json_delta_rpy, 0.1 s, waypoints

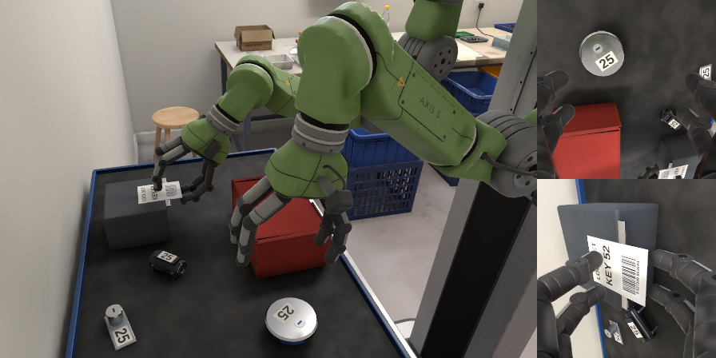R 659 -99 84, 64 2 -77, -77 -2 -64, 42, tips 19 -28 147, 18 29 147, -18 29 147, -18 -29 147. L 533 205 163, 21 0 -98, 98 -1 21, 103, tips 18 60 147, 18 -60 147, -18 -60 147, -18 60 147. Base. Camera 671 582 518, -24 -81 -53, -96 28 2

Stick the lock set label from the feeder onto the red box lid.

{"right": {"position": {"x": -2.9, "y": 0.2, "z": 1.4}, "rotation": {"roll": 0.1, "pitch": 0.2, "yaw": 0.5}, "grip": 0.23, "thumb": {"thumb_x": 0.0, "thumb_y": 6.3, "thumb_z": 0.0}, "index": {"index_x": 0.0, "index_y": -7.7, "index_z": 0.0}, "middle": {"middle_x": 0.0, "middle_y": -6.2, "middle_z": 0.0}, "ring": {"ring_x": 0.0, "ring_y": 7.1, "ring_z": -0.4}}, "left": {"position": {"x": -0.7, "y": -0.2, "z": -0.2}, "rotation": {"roll": -0.3, "pitch": -0.4, "yaw": -0.1}, "thumb": {"thumb_x": 0.0, "thumb_y": 0.2, "thumb_z": 0.0}, "index": {"index_x": 0.0, "index_y": -0.4, "index_z": -0.1}, "middle": {"middle_x": 0.0, "middle_y": -0.4, "middle_z": -0.1}, "ring": {"ring_x": 0.0, "ring_y": 0.4, "ring_z": -0.1}}, "base": {"forward": -0.2, "left": 0.2, "turn_left": 0.0}}
